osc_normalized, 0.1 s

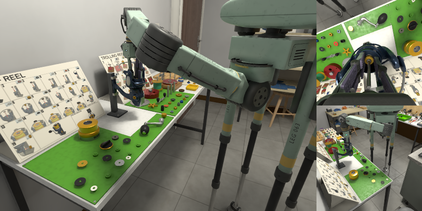R 470 -392 208, 0 0 -100, 97 24 0, 23. Base. Camera 791 367 431, -46 -79 -41, -87 50 1

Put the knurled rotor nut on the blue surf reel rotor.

[0.000, 0.000, 0.000, 0.000, 0.000, 0.000, 0.70, 0.000, 0.000, 0.000]
